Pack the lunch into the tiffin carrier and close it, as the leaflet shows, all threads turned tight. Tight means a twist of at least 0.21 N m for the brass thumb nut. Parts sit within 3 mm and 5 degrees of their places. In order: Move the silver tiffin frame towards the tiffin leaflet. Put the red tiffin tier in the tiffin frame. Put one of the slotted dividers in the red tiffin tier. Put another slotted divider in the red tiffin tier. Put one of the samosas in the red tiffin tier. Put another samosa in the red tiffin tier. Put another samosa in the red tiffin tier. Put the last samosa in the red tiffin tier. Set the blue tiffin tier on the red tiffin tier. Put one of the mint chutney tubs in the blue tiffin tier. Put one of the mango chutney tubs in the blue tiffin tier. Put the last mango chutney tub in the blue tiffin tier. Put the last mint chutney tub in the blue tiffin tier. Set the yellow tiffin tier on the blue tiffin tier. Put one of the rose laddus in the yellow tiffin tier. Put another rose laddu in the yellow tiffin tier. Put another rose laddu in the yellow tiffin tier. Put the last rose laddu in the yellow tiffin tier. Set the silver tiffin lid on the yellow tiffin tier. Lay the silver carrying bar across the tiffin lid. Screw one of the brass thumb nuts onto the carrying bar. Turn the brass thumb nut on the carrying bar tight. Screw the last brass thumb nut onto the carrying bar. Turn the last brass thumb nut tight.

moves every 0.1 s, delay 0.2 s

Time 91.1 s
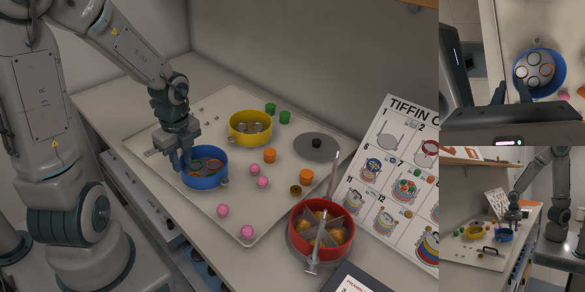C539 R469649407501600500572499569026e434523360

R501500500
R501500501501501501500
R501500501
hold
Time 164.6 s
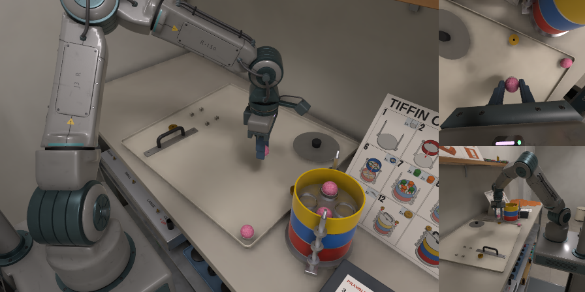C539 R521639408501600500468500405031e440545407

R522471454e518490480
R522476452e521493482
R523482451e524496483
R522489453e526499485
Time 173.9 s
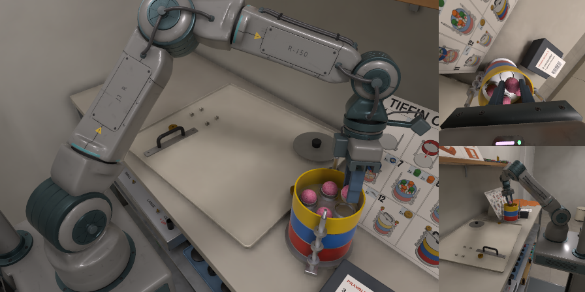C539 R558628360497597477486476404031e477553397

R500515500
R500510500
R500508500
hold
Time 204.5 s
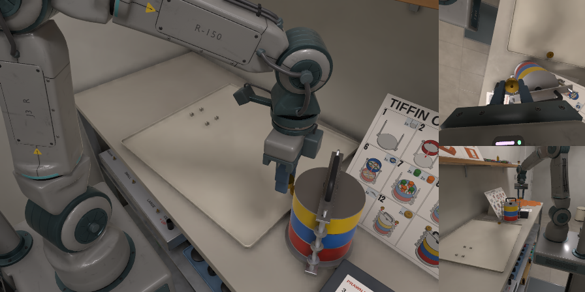C539 R527610352500600501548499588027e442523353

R525515488
R511515495e515505502
R503510499e505501496
R500505500
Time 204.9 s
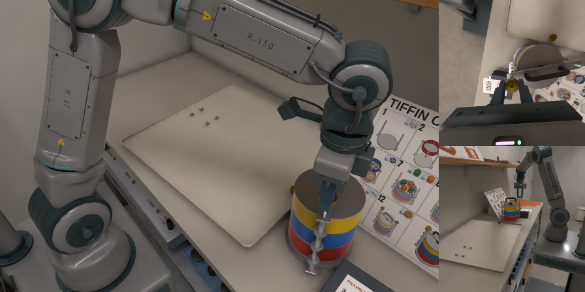C539 R542613344499600501548500588027e459530365

hold
hold
hold
R499503500
R498507501
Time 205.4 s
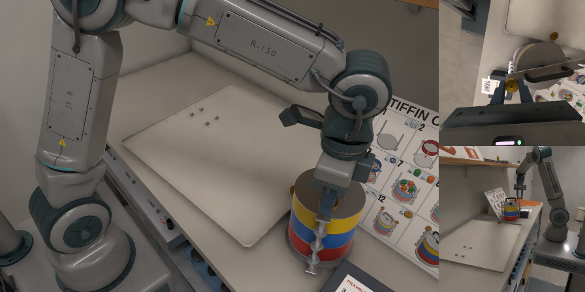C539 R542615345500600501548499588027e461530364

R499508501
R499507500
R500504500e500499496
hold
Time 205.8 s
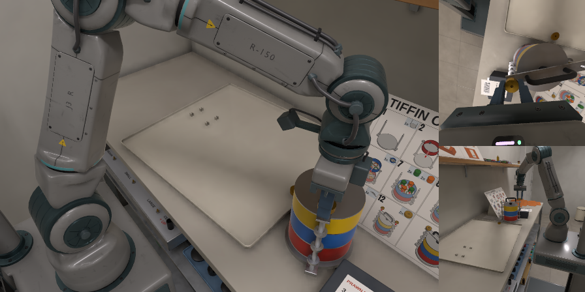C539 R542617345500600501548499588028e461530364

hold
hold
hold
R500500500
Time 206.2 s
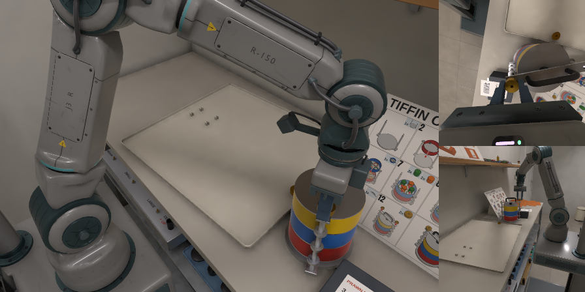C539 R542618345500600501548499588027e461530363

R500502500
R500505500
R500505500
hold
R500500501500513499500
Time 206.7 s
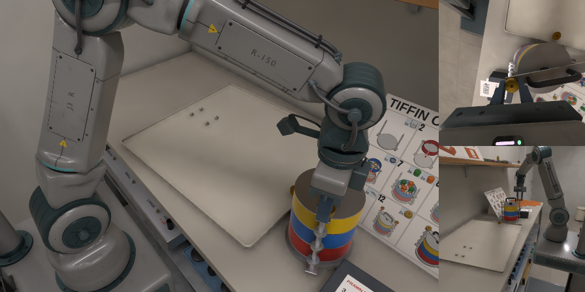C539 R542620345500600501548499588027e461530364

R500500501500536500500
R500500501499552500500e503505516
R500500501499557500500
R500500501500558500500e504507520
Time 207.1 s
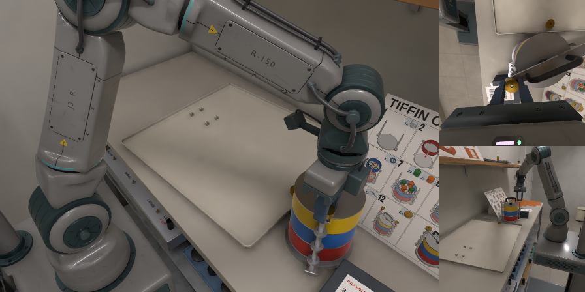C539 R542620344500600501575499566027e462530365

R500500501500558500500
R500500501500558501500e506510522
R499500501500558501500
R499500501500558501500e508514526
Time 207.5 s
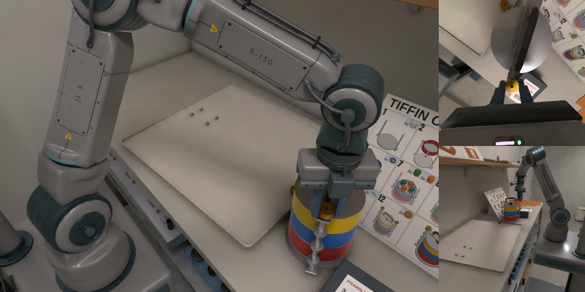C539 R542620344501600500599499486027e463533373

R499500501500558501500
R499500501500558501500e510518527
R499500501500558500500
R500500501500558501500e512522525
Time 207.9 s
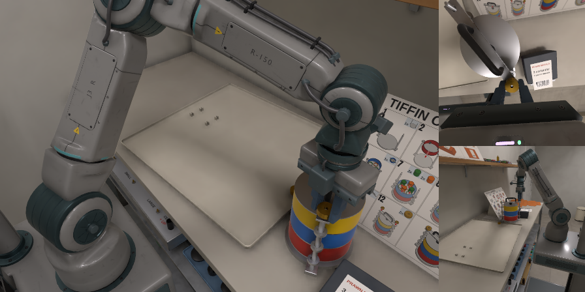C539 R542620344500600500553500415027e466539384

R500500501500558501500
R500500501500557500500e513524523
R500499501500557500500
R500499501500558501500e514526519
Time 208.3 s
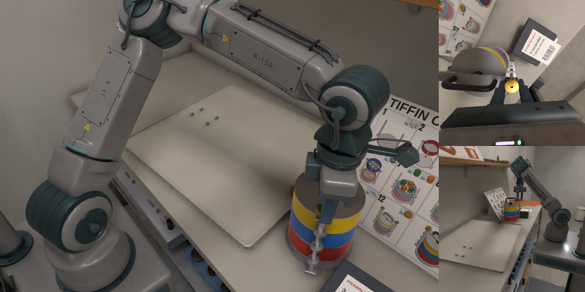C539 R542620344500600500470500405027e471548394

R500499501500558500500
R500499501500558500500e514526515
R500499501500558500500
R500499501501558500500e514526510
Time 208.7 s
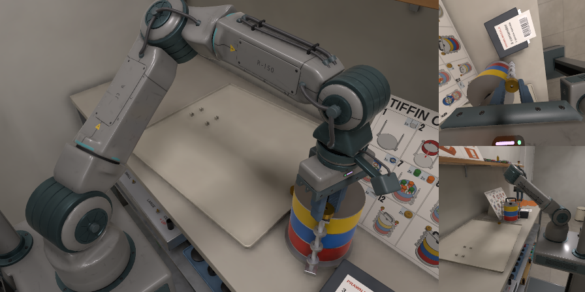C539 R542620344500600500408500460027e476559403

R500499501501558500500
R501499501500558501500e513525507
R501499501500558500500
R500499501501558500500e507511502
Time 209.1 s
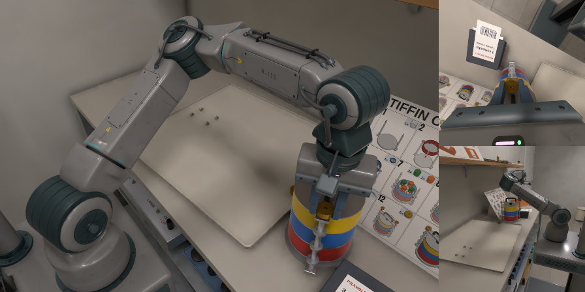C539 R542620344501600500410500544027e482570408

R500499501501558500500e502502500
R500499501500558500500e500499499
R500499501500558500500e501501499
R500499501501545500500e499496498
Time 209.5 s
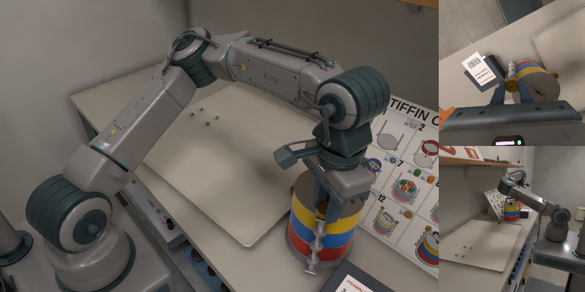C539 R542620344501600500476500597027e485576410

R500499501501522500500
hold
hold
R500499501501500500510
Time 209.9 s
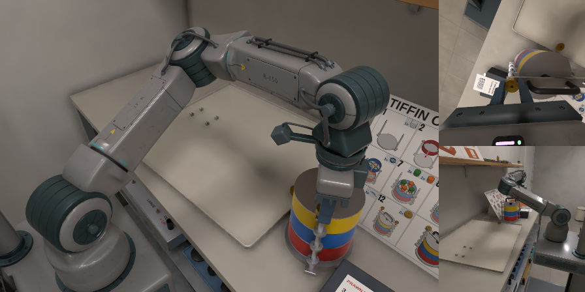C539 R542620344501600500527500596027e484576410

R500499501501500500507
R500499501
hold
R500500499500496501500
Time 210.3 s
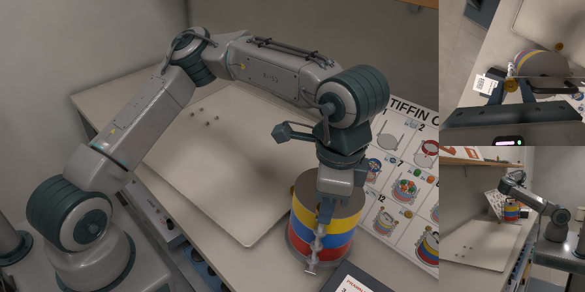C539 R542620345501600501527499596034e484576410

R500500499500476500500
R500500499500455500500
R499499500500445500500e488476493
R500500500500444500500
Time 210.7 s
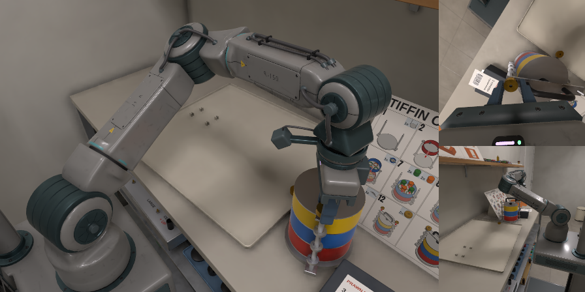C539 R542620345500600501504499600034e484573409

R500500500500444499500
R500499499500443499500e487476488
R499499499500443500500
R500500500500444500500
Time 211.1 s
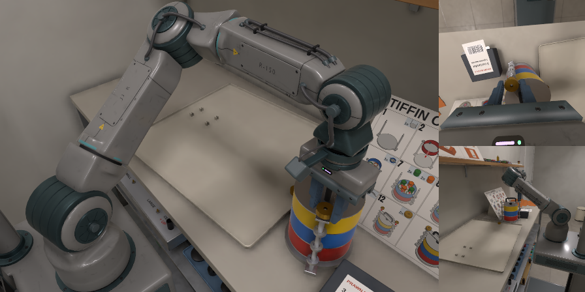C539 R542620345500600501428500569034e478562405

R500500500500444500500e487476483
R500499500500443499500
R501500500500443499500e489478480
R500500499500444500500
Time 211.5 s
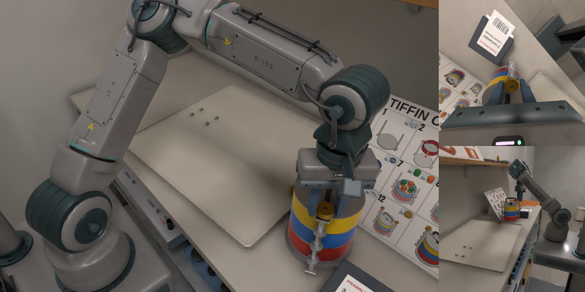C539 R542620345500600500400500492034e473552398

R500500500500444500500
R500499500500444500500e490481475
R499500499500444500500
R500500500500443500500e492485476
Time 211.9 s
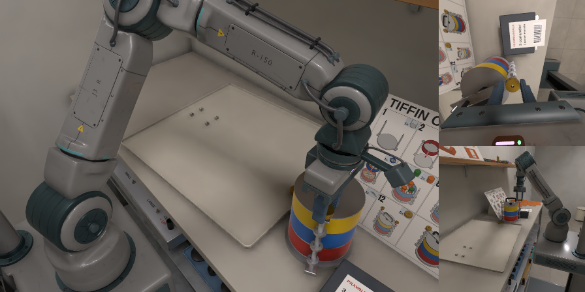C539 R542620345500600501440501420034e468542388

R500500500500443500500
R500500500500444500500
R500500500500444500500e494491479
R500499500500444500500
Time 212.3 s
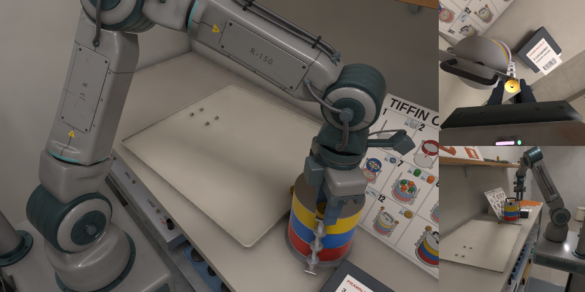C539 R542620345500600500520500402034e464535377

R500499500501444500500
R500500499501443500500e497494484
R500500499500443499500
R500500501500444499500
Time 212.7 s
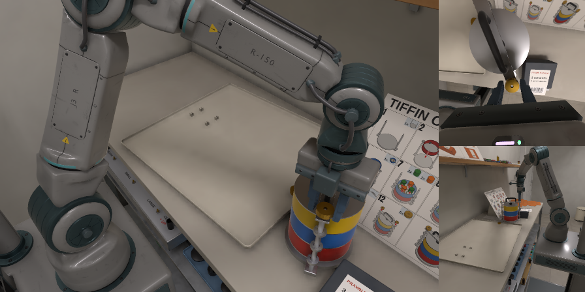C539 R542620345500600501586500450034e462532368

R500500500500444500500
R500500500500448500500
R500500500500467500500
R500500500500488500493
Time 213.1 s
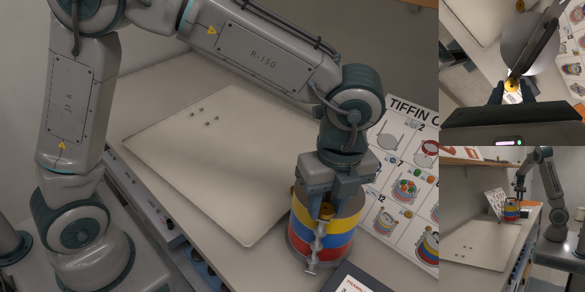C539 R542620344500600500595500531034e461530362

hold
R500500500500500500493
hold
R500500501500504500500
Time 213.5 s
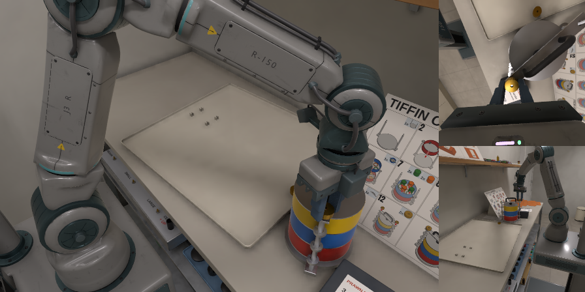C539 R542620344500600500587500549028e461529360

R500500501500524500493e501502508
R500500501500545500504
R501500501500555500500
R501500500500556500500e503504515
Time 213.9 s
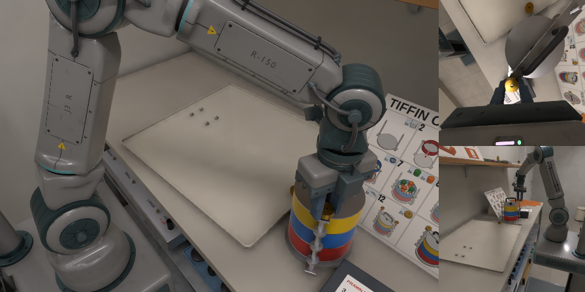C539 R542620344500600500596500527027e461529361

R501500500500556500500
R501500501500557500500
R501500501500557500500e504506519
R501500501500557500500
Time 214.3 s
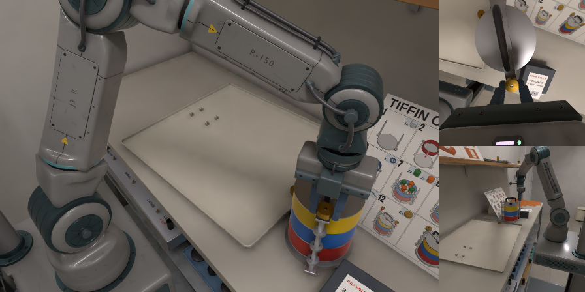C539 R542620344500600501585500447027e462531367

R501500501500557500500
R501500500500557500500e507512524
R501500500500556501500
R501500500500556501500
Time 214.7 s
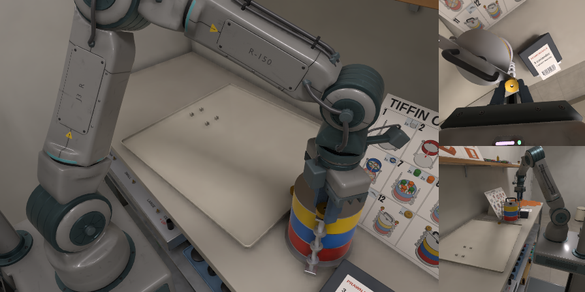C539 R542620345501600501516500401027e463534375

R501500500500557500500e509518526
R501500500500557500500
R501500501500557500500
R500500500500557500500e512523526
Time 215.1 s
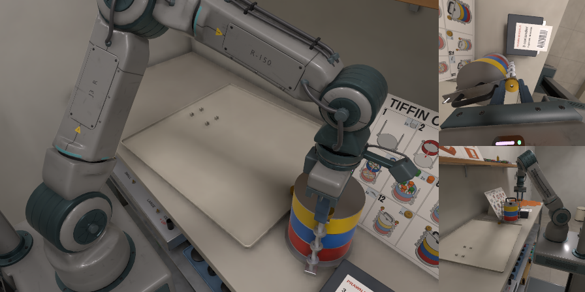C539 R542620345500600501437501423027e467540386

R500500500500557500500
R500500500500557501500
R500500500500556501500e514525520
R500500501500556501500
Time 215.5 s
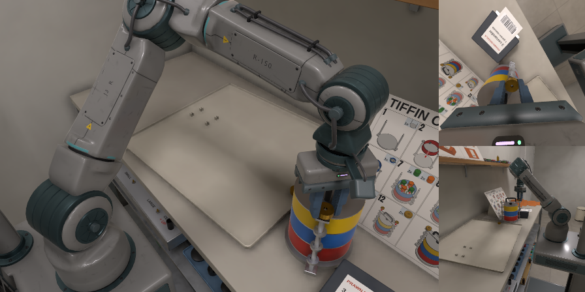C539 R542620345501600501400501497027e471550396

R500500501500557501500
R500500501500557501500e513527514
R500500501500556501500
R500499501500556501500e514526510
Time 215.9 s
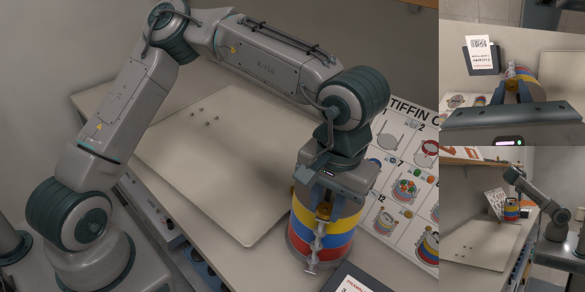C539 R542620344501600501431500573027e477560404

R500499501500557501500
R500499501500553501500
R500499501500533500500
R500499501500512500500
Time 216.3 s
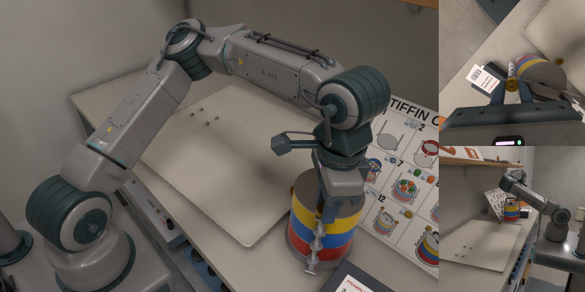C539 R542620344500600500508500600027e483571408

hold
hold
R500499501500499500510
R500499501500499500507
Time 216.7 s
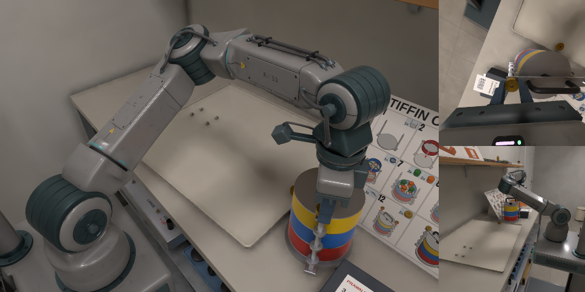C539 R542620344501600500528500596027e484574409

hold
hold
R500501499500496500500e501502500
R500501500500476500500e497493498
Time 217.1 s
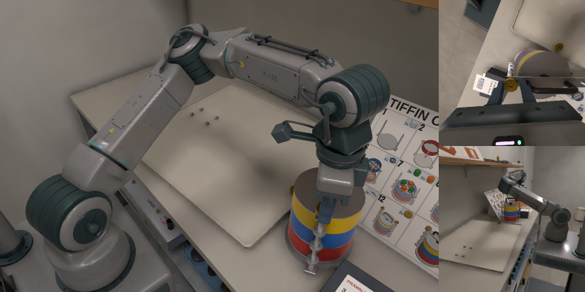C539 R542620345501600500527499596034e484574409

R500500500500455500500
R500499500500445500500e488476492
R500500499500443500500
R500500500500443500500e488476489
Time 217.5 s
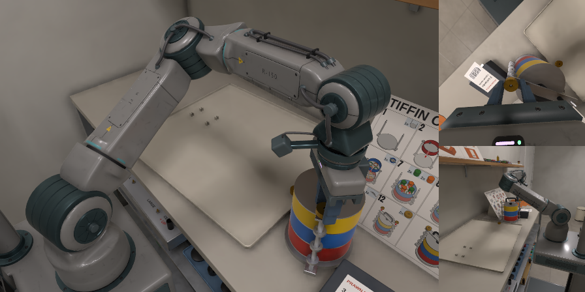C539 R542620345500600501483500598034e482570408

R499499500500443500500
R499500500500442500500e487475486
R500500500500442500500
R500500499500443500500e488476482
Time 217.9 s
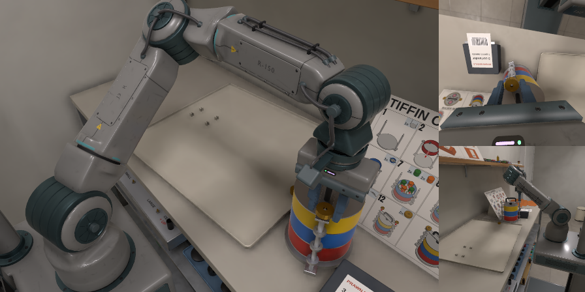C539 R542620345500600500414500551034e477560404

R500500499501443499500
R500500500501443499500e488477478
R500499500500443500500
R500500500499443500500
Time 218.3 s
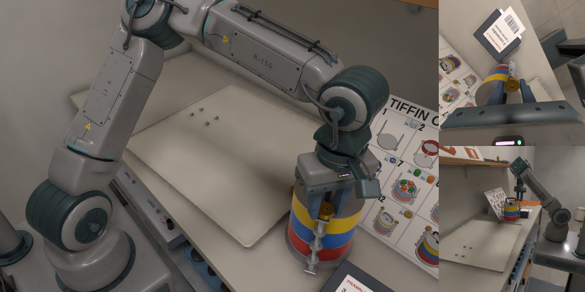C539 R542620345501600501405501469034e471549395

R500500499500443500500e490481476
R500500499501443500500
R501500500500443500500e492485476
R500499500500443499500
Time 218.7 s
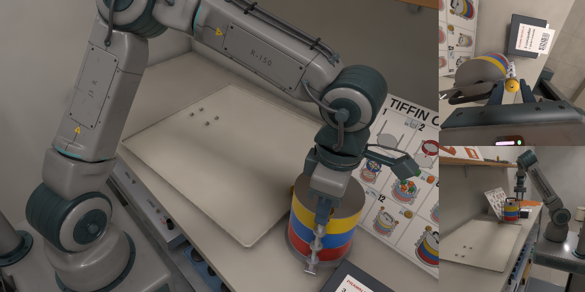C539 R542620344500600501461500408034e467540385

R500499500500443499500e493489478
R500500500500443500500
R500501500500443500500
R500500500500443500500
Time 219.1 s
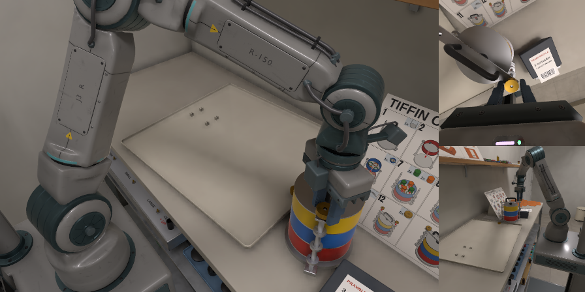C539 R542620344501600500544500410034e463534374

R500499499500446500500e497495486
R500500500500466500500
R500500501500488500493
hold
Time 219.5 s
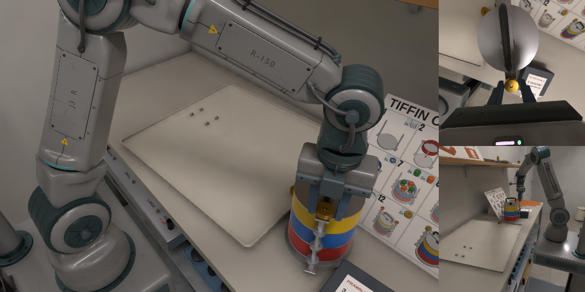C539 R542620344500600500595500469034e462531366

R501500500500501500493
hold
R501500500500504500500
R501500500500524500500
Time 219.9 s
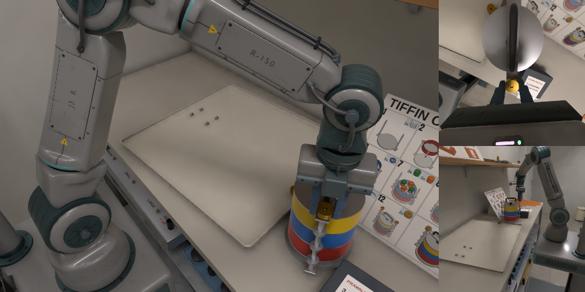C539 R542620345500600500596500473028e462531366

R501500500500546500500
R500500500500556500500e504506519
R500500500500558500500
R500500500500558500500
